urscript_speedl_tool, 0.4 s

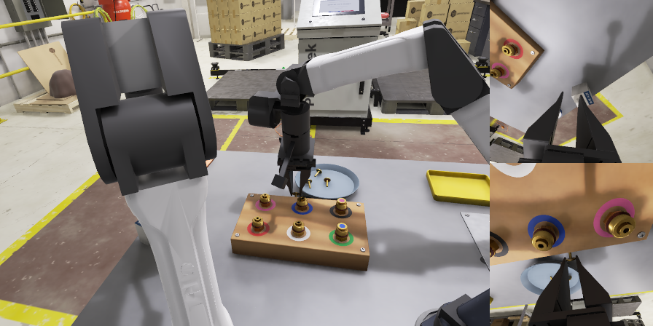R 84 426 588, 6 98 19, -97 2 24, 16. L -155 329 454, -1 100 9, -94 2 -33, 28. Camera 467, -4 50 86, 100 8 0

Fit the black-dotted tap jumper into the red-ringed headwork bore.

speedl(in_tool([0.001, 0.006, -0.030, -0.04, -0.18, 0.04]), a=5) # right
rq_move(202) # right
speedl(in_tool([0.000, 0.000, 0.000, 0.00, 0.00, 0.00]), a=5) # left
rq_move(159) # left
